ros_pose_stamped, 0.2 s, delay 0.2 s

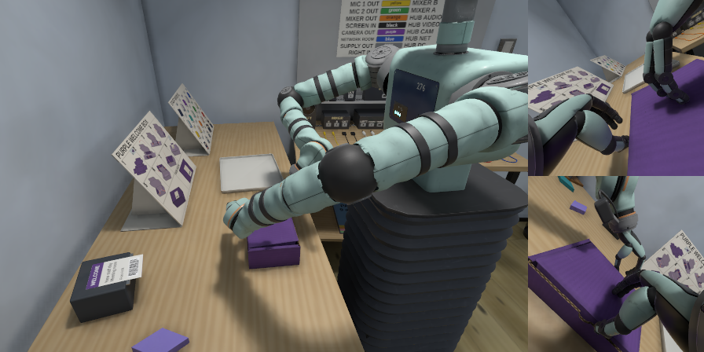R 399 -21 83, 1 0 -100, 100 1 1, 52, tips 13 7 105, 18 69 105, 3 74 105. L 523 -19 62, -8 -38 -92, -41 86 -31, 22, tips 13 -22 104, 17 -57 105, 3 -56 105. Base. Camera 509 669 590, -8 -87 -48, -99 10 -2
right_pose: {position: {x: 0.3991, y: -0.0211, z: 0.0834}, orientation: {x: 0.703, y: 0.711, z: 0.005, w: 0.003}}
right_gripper: {position: 0.0518}
right_thumb: {thumb_x: 0.0131, thumb_y: 0.0068, thumb_z: 0.1051}
right_index: {index_x: 0.0175, index_y: 0.0688, index_z: 0.1052}
right_middle: {middle_x: 0.0034, middle_y: 0.0738, middle_z: 0.1052}
left_pose: {position: {x: 0.5226, y: -0.0186, z: 0.0616}, orientation: {x: 0.199, y: -0.960, z: 0.181, w: 0.082}}
left_gripper: {position: 0.0222}
left_thumb: {thumb_x: 0.0129, thumb_y: -0.0217, thumb_z: 0.1043}
left_index: {index_x: 0.0173, index_y: -0.0568, index_z: 0.1048}
left_middle: {middle_x: 0.0031, middle_y: -0.0562, middle_z: 0.1049}
base: {forward: 0.0000, left: 0.0000, turn_left: 0.000}

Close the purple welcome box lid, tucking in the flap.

right_pose: {position: {x: 0.3994, y: -0.0212, z: 0.0760}, orientation: {x: 0.703, y: 0.710, z: -0.030, w: -0.032}}
right_gripper: {position: 0.0499}
right_thumb: {thumb_x: 0.0131, thumb_y: 0.0063, thumb_z: 0.1040}
right_index: {index_x: 0.0176, index_y: 0.0724, index_z: 0.1051}
right_middle: {middle_x: 0.0035, middle_y: 0.0728, middle_z: 0.1054}
left_pose: {position: {x: 0.5233, y: -0.0188, z: 0.0611}, orientation: {x: 0.199, y: -0.960, z: 0.181, w: 0.082}}
left_gripper: {position: 0.0225}
left_thumb: {thumb_x: 0.0133, thumb_y: -0.0217, thumb_z: 0.1043}
left_index: {index_x: 0.0172, index_y: -0.0572, index_z: 0.1048}
base: {forward: 0.0001, left: 0.0000, turn_left: 0.000}
